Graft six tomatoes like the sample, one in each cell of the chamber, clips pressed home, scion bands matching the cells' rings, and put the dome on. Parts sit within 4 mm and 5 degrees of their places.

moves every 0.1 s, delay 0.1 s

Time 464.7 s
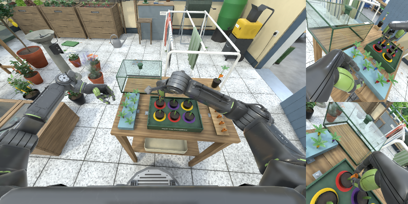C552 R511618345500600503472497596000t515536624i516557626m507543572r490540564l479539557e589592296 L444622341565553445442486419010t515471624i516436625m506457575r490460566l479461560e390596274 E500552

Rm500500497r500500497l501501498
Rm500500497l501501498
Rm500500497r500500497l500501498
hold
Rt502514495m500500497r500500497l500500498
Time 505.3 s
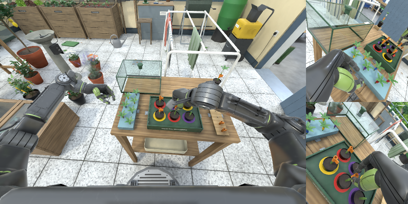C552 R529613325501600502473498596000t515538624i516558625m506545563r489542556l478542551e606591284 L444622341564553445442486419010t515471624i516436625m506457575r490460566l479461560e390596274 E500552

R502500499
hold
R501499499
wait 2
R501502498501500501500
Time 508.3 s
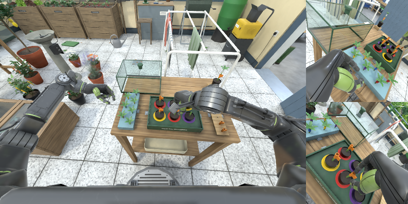C552 R530613321500600503473497596009t515530624i515564625m507543571r490541564l478539558e609590282 L444621341564553445442486419010t515471624i516436625m506457575r490460566l479461560e390596274 E500552

R501508497m500500502r500499501
R501509498m500500502r500499501
R501511497
R501512497
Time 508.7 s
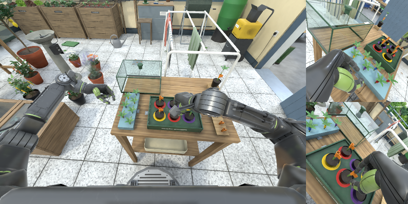C552 R531615321499600505473495596008t515530624i515564624m507543573r490540566l479539559e610591281 L444621341564553445442486419010t515471624i516436625m506457575r490460566l479461560e390596274 E500552

R501512496i500501501
R501507497i500501502
R501498498
R500493503i500501502
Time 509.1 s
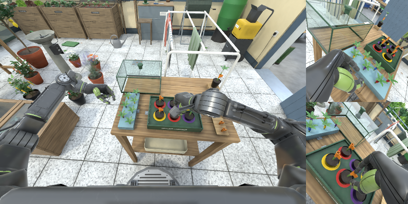C552 R531614321499600505473495596009t515530624i515564625m507543574r490540566l479539559e610591280 L444622342564553445442486419010t515471624i516436625m506457575r490460566l479461560e391596275 E500552

R497494511
R496499511i500500499
R498507506
R500511502
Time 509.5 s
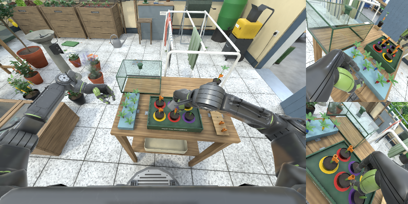C552 R529614325500600503473497596009t515530624i515564626m507543574r490540566l479539559e608590283 L444621341564553445442486419010t515471624i516436625m506457575r490460566l479461560e390596274 E500552

R501511500
R501507499
hold
hold
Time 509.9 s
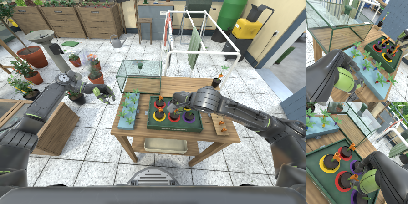C552 R529618325500600503473497596009t515530624i515564625m507543574r490540566l479539559e608592281 L444621341564553445443486419010t515471624i516436625m506457575r490460566l479461560e390596274 E500552

hold
Rt500504500i500496500
hold
Ri500496500
Rt500504500i500496500
Ri501496500
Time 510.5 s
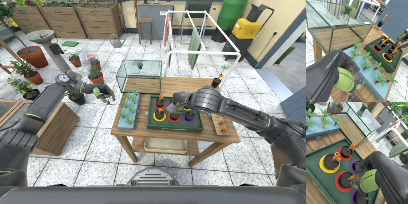C552 R529618325500600503473497596004t515533624i516561625m507543574r490540566l479539559e608592281 L444621341564553445442486419010t515471624i516436625m506457575r490460566l479461560e390596274 E500552

Rt500503500i501495500
Rt500499500
Rt500504499i500496499
Rt501510497i501492497m500500497r500500497l500500498
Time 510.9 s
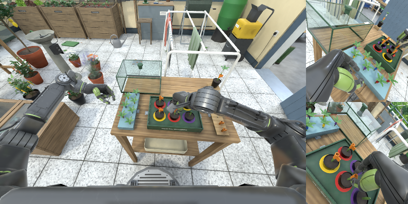C552 R529618325500600503473497596001t515534625i516558626m507543574r490540566l479539559e608592281 L444621341564553445442486419010t515471624i516436625m506457575r490460566l479461560e390596274 E500552

Rt501514495i501489495
R500498499m500500497r500500497l501500497
R500496499t501513496i502488496m500500497r500500497l501501497
R501495499m500500497r500500497
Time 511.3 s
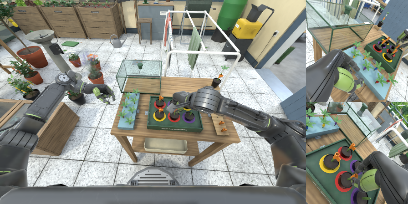C552 R529618325500600503473497596000t515536624i516557625m507543571r490540563l479539557e608592281 L444621341564553445442486419010t515471624i516436625m506457575r490460566l479461560e390596274 E500552

Rm500500497l500500498
Rm500500497r500500497l500500498
hold
Rm500500497r500501497l500501498
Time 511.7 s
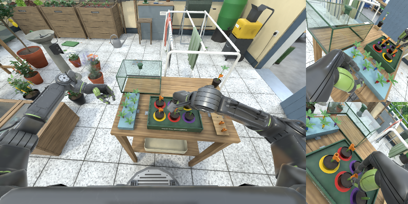C552 R530617325500600503473497596000t515536624i516557626m507544568r490540560l479540554e608592281 L444621341564553445442486419010t515471624i516436625m506457575r490460566l479461560e390596274 E500552

hold
Rm500500497r500501498l500501498
hold
R500501499
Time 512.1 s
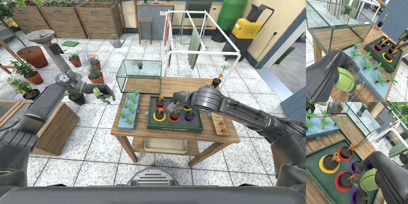C552 R530617325500600503473497596000t515536624i516557626m507544565r490541557l478541552e608592281 L444621341564553445442486419010t515471624i516436625m506457575r490460566l479461560e390596274 E500552

R500503499m500501499r499501499l500501499
R500503499
hold
hold
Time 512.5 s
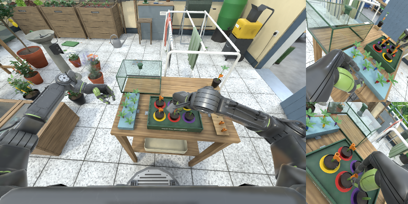C552 R529618325500600503473497596000t515536624i516557625m507544563r490542556l478542551e608592281 L444621341564553445442486419010t515471624i516436625m506457575r490460566l479461560e390596274 E500552

Rt501508497i501492497r500501500
Rt500502499i500498499r500501500
Rt500498500i500502500r500499500
Rt500497500i499504500r500499500
Rt500494500i499507500m500500501r500499501l500499501
Rt500494500m500499505r500500504l500498504
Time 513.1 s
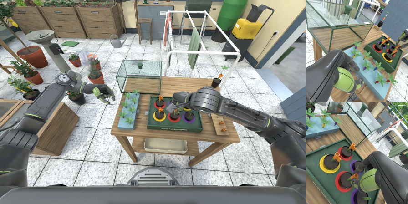C552 R529618325500600503473497596003t515534624i516559625m507545563r490541556l478542551e608592281 L444621341564553445442486419010t515471624i516436625m506457575r490460566l479461560e390596274 E500552

Rm500499504r500499504l500499503
Rt500499500i500501500m499499507r500499507l501499505
R501496499
R503485499r500500504
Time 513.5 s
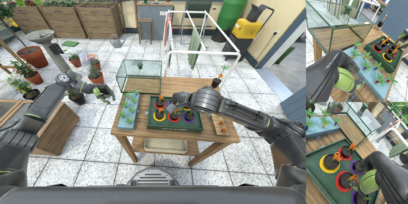C552 R529618325500600503473497596010t515529624i515565625m506543569r490540562l478540555e608592281 L444621341564553445442486419010t515471624i516436625m506457575r490460566l479461560e390596274 E500552

R511479498m500501503r500500502l500500502
R530489495m500500502r500500502
R547502492m500500502l500500502
R554509490m500500502e544473447
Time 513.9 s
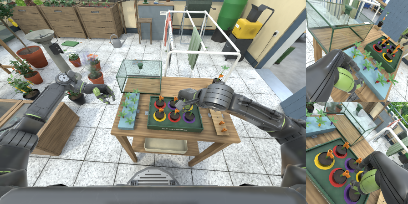C552 R538613324500600503473497596010t515529624i515565625m506543572r490540565l478540558e613588278 L444622341565553445442486419010t515471624i516436625m506457575r490460566l479461560e391596274 E500552

R555511490
R554511491l501499501
R553511491
R553511491500500499500
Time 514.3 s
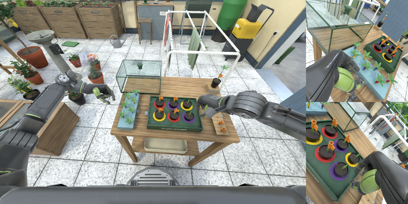C552 R561618320500600503472497596010t515529624i515565625m506543574r490540566l479539559e629575254 L444621341564553445443486419010t515471624i516436625m506457575r490460566l479461560e390596274 E500552

R553511492
R553510492
R548511492
R532514494
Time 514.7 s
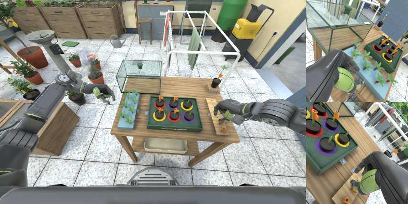C552 R584623317501600502472498596010t515529624i515565625m506543574r490540566l479539560e635555236 L444621341564553445442486419010t515471624i516436625m506457575r490460566l479461560e390596274 E500552

R516515496
R506509498
hold
hold
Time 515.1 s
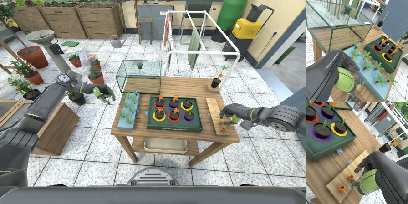C552 R590628316500600502472498596010t515529624i515565625m506543574r490540566l479539560e634549232 L444622341564553445442486419010t515471624i516436625m506457575r490460566l479461560e390596274 E500552

hold
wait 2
R498499500
hold
hold
